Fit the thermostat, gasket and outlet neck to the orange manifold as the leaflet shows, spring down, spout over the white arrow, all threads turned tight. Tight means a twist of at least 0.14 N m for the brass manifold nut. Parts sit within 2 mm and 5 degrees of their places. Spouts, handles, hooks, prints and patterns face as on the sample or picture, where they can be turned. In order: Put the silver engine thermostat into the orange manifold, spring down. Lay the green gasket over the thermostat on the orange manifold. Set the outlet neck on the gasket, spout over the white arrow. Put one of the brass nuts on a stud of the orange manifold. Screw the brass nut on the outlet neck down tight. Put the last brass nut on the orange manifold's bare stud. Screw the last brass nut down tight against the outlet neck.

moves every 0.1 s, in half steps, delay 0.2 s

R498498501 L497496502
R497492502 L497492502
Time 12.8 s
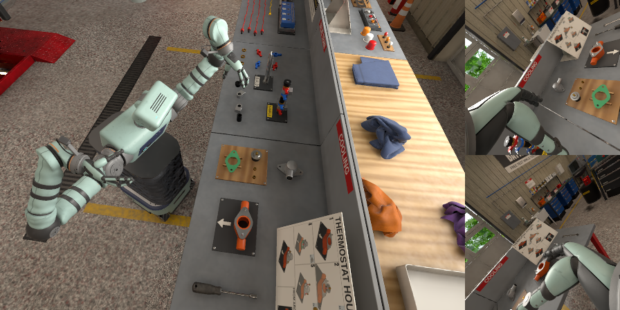C557 R421651339588512547543525413081t513490603i518589604m503590605e343697304 L505648441500600500414500551081t513510603i518411604m503411605e483660502

R494482505499500498500e497488502 L495484504e494484505
R492472506e491478504 L492472506499500498500e486470511
R492462506e485468507 L489460508e483458513
R494458505e483460508 L492454506499500498500e484452509
R495448504499500498500e480452510 L497448502e483444508
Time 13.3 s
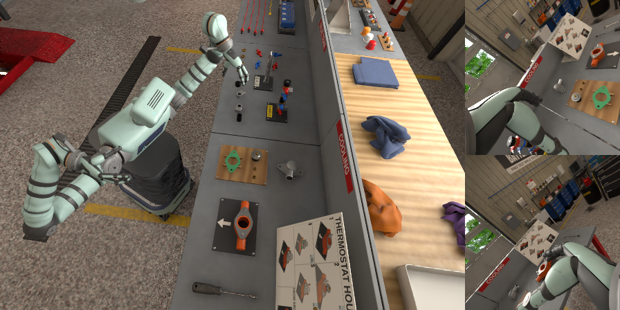C557 R420647340588512547543524413081t513490603i518589604m503590605e342694305 L504644442500600500414501551081t513510603i518411604m503411605e481656503

R498446501e478448511 L498448501e484444505
R498450501e478448511 L498450501e487446503
R498456501e480454510 L498456501e489450506
R498458501e482454509 L500458503e489452508
R498456501e480450510 L500454503e486450505
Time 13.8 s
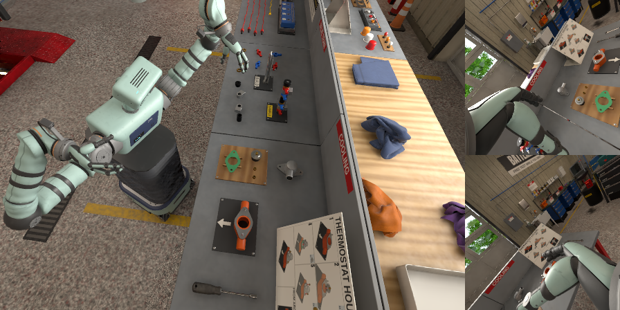C557 R419633340588512547543524413081t513490603i518589604m503590605e337680308 L503630442501600499414501551081t513510603i518411604m503411605e476640505

R498456501e480452510 L498456501e488452504
R498458501e482452509 L498458501e490454503
R500460500e482454509 L498460501e491454504
R500458500e480452510 L498460501e491454504
R498456501e480450510 L501458502e490452503
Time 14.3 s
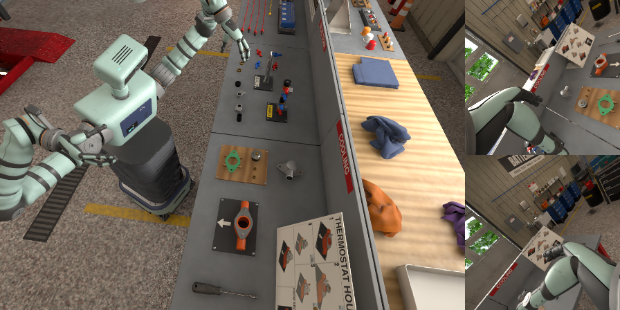C557 R419621340588512547543524413081t513490603i518589604m503590605e332667311 L503618442501600499414501551081t513510603i518411604m503411605e472626507

R498458501e483448511 L501456502e488452501
R500458500e483448511 L498456501e490454500
R500458500e483448511 L500458500e492456499
R500460500e484450509 L501460502e493456500
R500456500e483446511 L501458502e492454499
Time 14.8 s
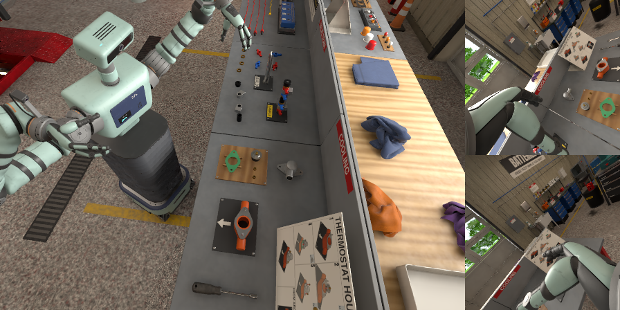C557 R419610340588512547543524413081t513490603i518589604m503590605e326653313 L504607442501600499414501551081t513510603i518411604m503411605e468613508

R500456503501500502500e483444511 L501458502e492454499
R500460503e484446509 L500460500500500500500e493456498
R500458500e483446511 L500460500e493456498
R502462499e484448509 L503462500e495458496
R502468499e486454508 L503470500500500500500e497462500
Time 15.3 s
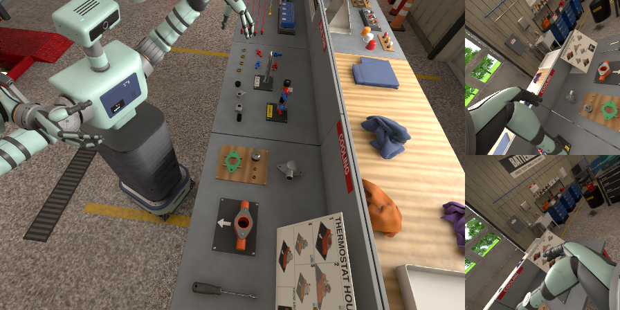C557 R420599340587512547543524413081t513490603i518589604m503590605e322639316 L504596442501600500414501551081t513510603i518411604m503411605e466600509

R500478500e489466506 L500478500e498472501
R501488502e495480504 L500488500500500500500e500486497
R501496502
hold
hold
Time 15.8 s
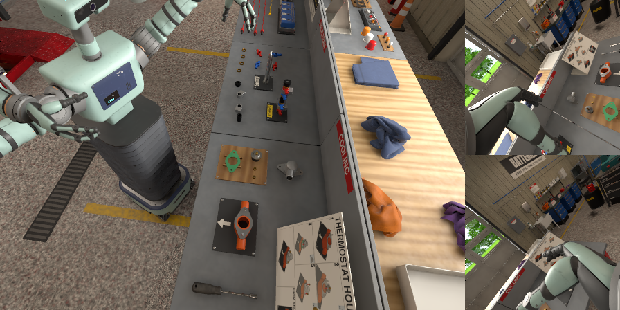C557 R421593339587512547543525413081t513490603i518589604m503590605e318629318 L505591441500600500414500551081t513510603i518411604m503411605e465592509

hold
hold
B501499501
B505494505
R500496500501500502500 B511486511
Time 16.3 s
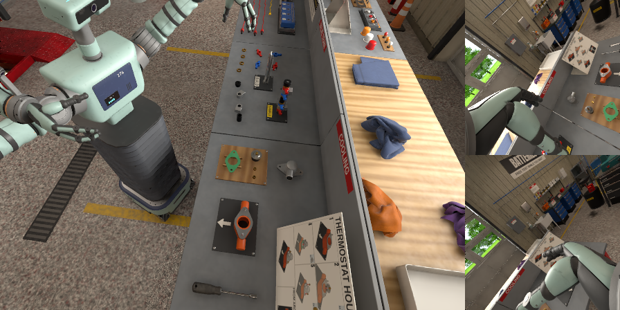C557 R421594339588512547543525413081t513490603i518589604m503590605e319629318 L505591441500600500414500551081t513510603i518411604m503411605e465592509

B518478517
B524471523
B529465528
R498500491 B533460533
B537456536
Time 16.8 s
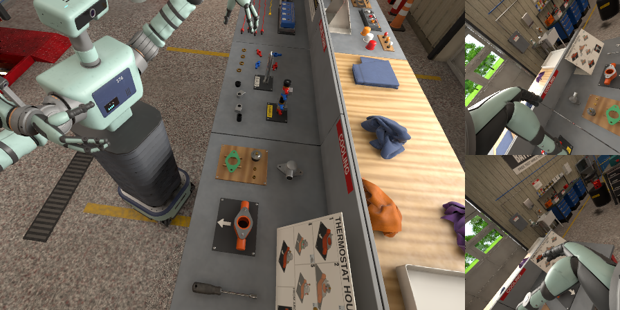C557 R430593329584512552548525416081t513490603i518589604m503590605e327628305 L507591437500600500411500546081t513510603i518411604m503411605e463592502

B540453539
B542451541
B544449542
B544449541
B542450541
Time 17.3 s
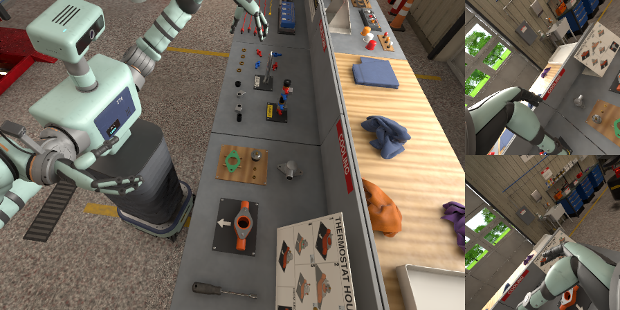C557 R450593309577512563559525423081t513490603i518589604m503590605e354628269 L513590426500600500406500534081t513510603i518411604m503411605e461592484

B540452539
B538456536
B534461533
B529465529
L497498510 B523471523
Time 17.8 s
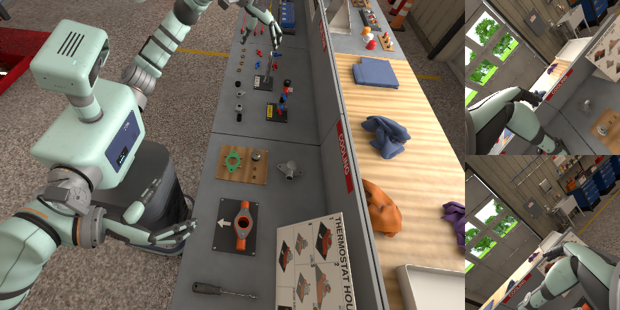C557 R480594286565512575571526434081t513490603i518589604m503590605e388628235 L523590412500600500402500518081t513510603i518411604m503411605e461592463

B518478517
B512486512
B506493506
hold
hold
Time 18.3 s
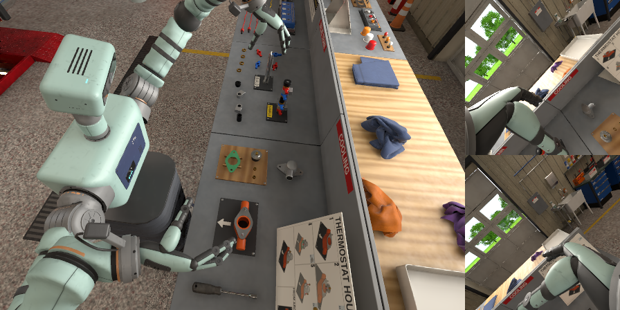C557 R494594279560512579575526439081t513490603i518589604m503590605e408628219 L528590407500600500401500511081t513510603i518411604m503411605e462592453

hold
hold
hold
hold
hold
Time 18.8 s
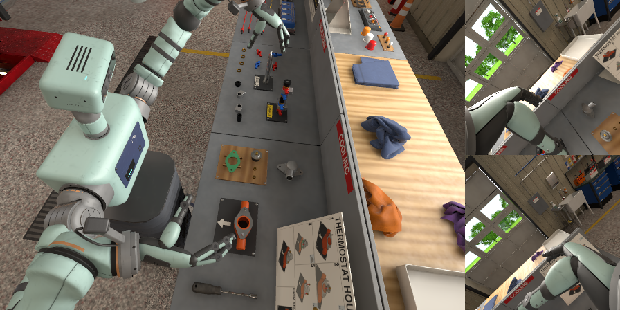C557 R493593280560512579575525439081t513490603i518589604m503590605e409629218 L527590408500600500401500511081t513510603i518411604m503411605e463592452

hold
R495496504
R502502499498500501500
R516522488491496502500
R536556475482492503500
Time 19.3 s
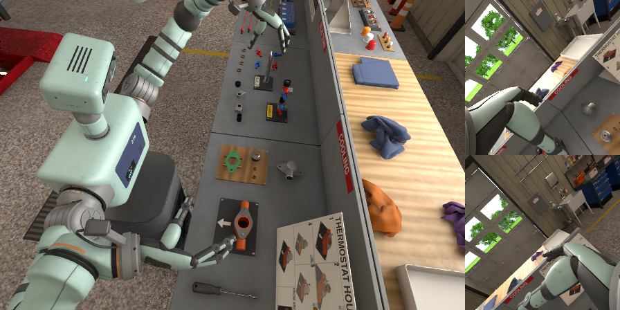C557 R493593280560513579575525439081t513490603i518589604m503590605e409628218 L527590408500600500401500511081t513510603i518411604m503411605e463592452

R554596462475488507500e517560492
R565636453468482507500e518582494
R564674451460476508500e509590498
R551706458458470507500e501596504
R534724472456466506500e496600511
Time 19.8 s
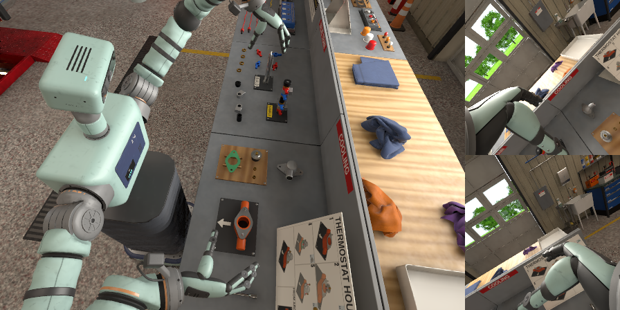C557 R507620271549533581582516444081t513490603i518589604m503590605e412641217 L527591408500600500401500511081t513510603i518411604m503411605e462591452

R512726486458466504500e488598517
R491714502461466502500e484588522
R477682513467468500500e481572522
R472638516476474501500e483554521 L497498502
R480588513484484499500
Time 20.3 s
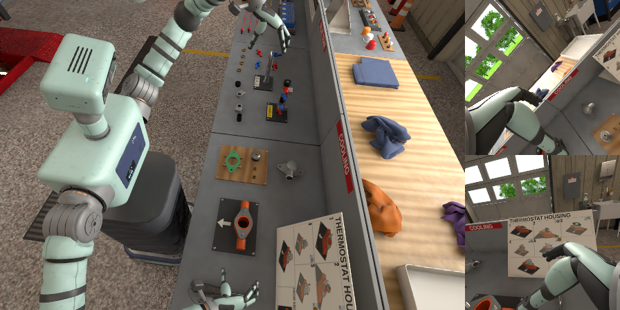C557 R511682266522564574595503470081t513490603i518589604m503590605e409668221 L527590408500600500401500511081t513510603i518411604m503411605e462592452

R489538508
R494506502497498500500
hold
hold
hold
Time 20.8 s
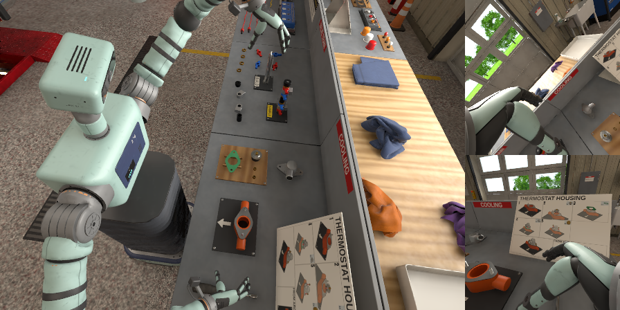C557 R507699268515571569598500480081t513490603i518589604m503590605e406676224 L527591408500600500401500511081t513510603i518411604m503411605e462592452

R498496501
hold
R497494502
hold
R498494501
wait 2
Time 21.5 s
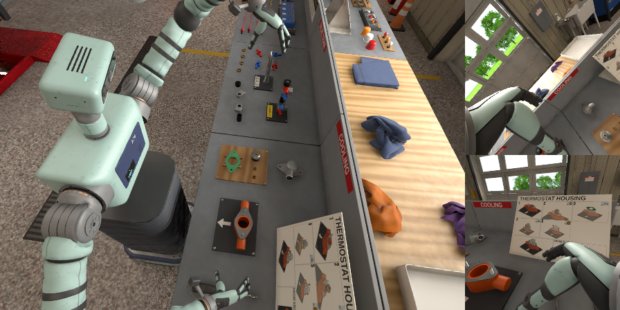C557 R507699268515571569598500480081t513490603i518589604m503590605e406676224 L527591408500600500401500511081t513510603i518411604m503411605e462592452

hold
Li499500500m500506500
Li498500500m500528495
Li496500500m501547477
Li496500500m502545463
Lm502526465
Lm502509479
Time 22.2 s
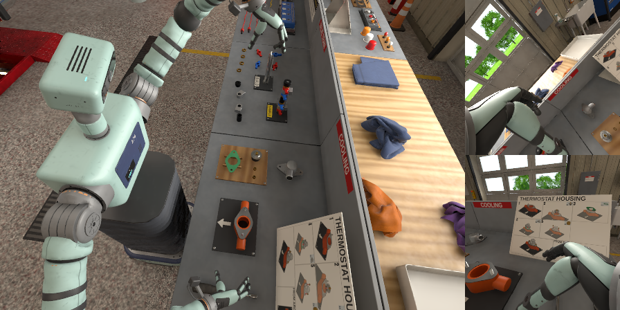C557 R507698268515571569598500480081t513490603i518589604m503590605e406676224 L527591408500600500401500511074t513510603i516411604m503437600e462592452

hold
Lm500501495
hold
L500502500
L506512495
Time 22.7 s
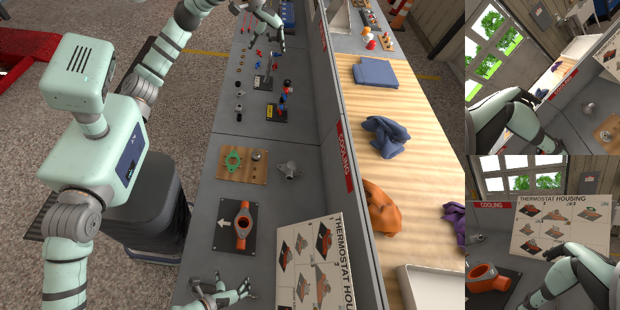C557 R507698268515571569598500480081t513490603i518589604m503590605e406676224 L527591408500600500401500511060t513511603i513412604m505464564e462592452

L514524492498500501500
L522540486497500502500e526524498
L529554478495498504500e533536497
L535570476495498504500e537546499
L537584472494500505500e538552501
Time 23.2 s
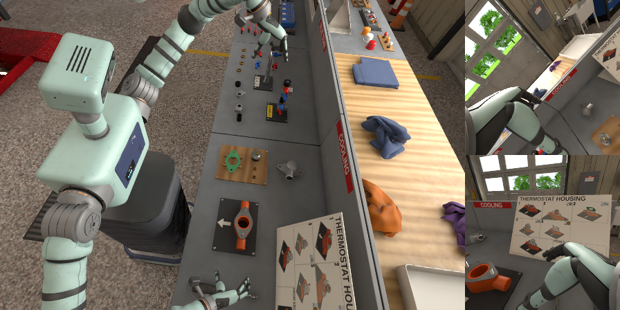C557 R507698268515571569598500480081t513490603i518589604m503590605e406676224 L532598405499600499401499511060t513511603i513412604m505464562e465595452

L535596471491500504500e538562504
L533606470487498503500e534572509
L530616470482498503500e534584509
L524622472481498505500e530596513
L516626475478498504500e521606514
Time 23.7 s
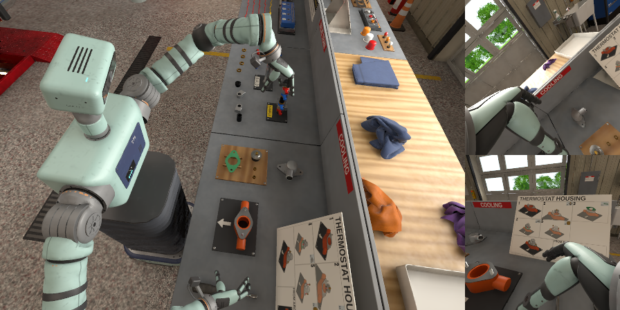C557 R507698268515571569598500480081t513490603i518589604m503590605e406676224 L542625396495599490401496509060t513511603i513412604m505464562e475610453

L507624480472494503500e509610518
L497622487470492503500e494616525
L489616496468490501500e481622525
L484608502467486500500e467618525
L480596513469484499500e452610526
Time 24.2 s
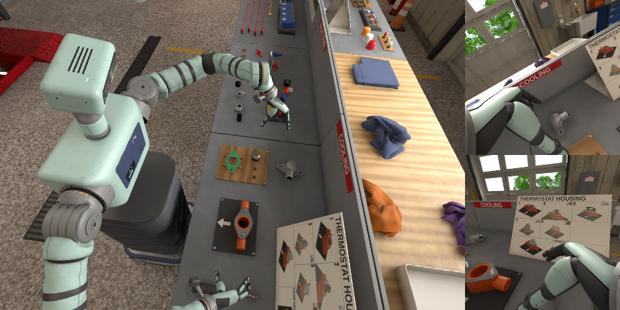C557 R507698268514571569598500480081t513490603i518589604m503590605e406676224 L545659389493594466400494506060t513511603i513412604m505464562e479639458

L474588522469482499500e442604526
L470578530470480497500e431596525
L468566537474478495500e424584523
L467554545476478495500e419570522
L465546549479478496500e418560517
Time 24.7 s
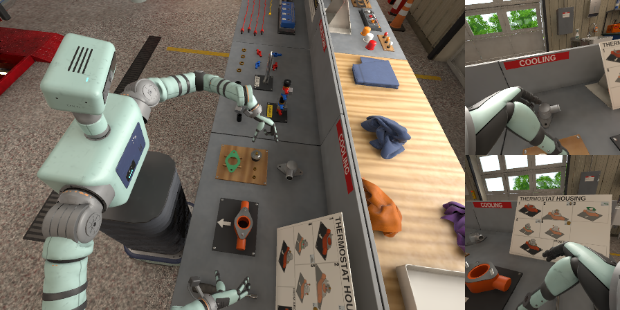C557 R507698268515571569598500480081t513490603i518589604m503590605e406676224 L539683394503580440401496490060t513511603i513412604m505464562e465668466

L466538548484478495500e421548515
L467530545488480494500e426536511
L469522541491484494500e434528510
L474516538494486495500e445520507
L477510530495488496500e456514506
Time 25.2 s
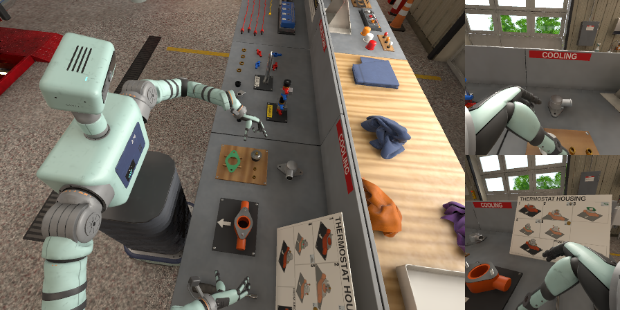C557 R507698268515571569598500480081t513490603i518589604m503590605e406676224 L531694406520568429404498471060t513511603i513412604m505464562e442683471

L483504521495492496500e470508503
L490502513
hold
hold
hold
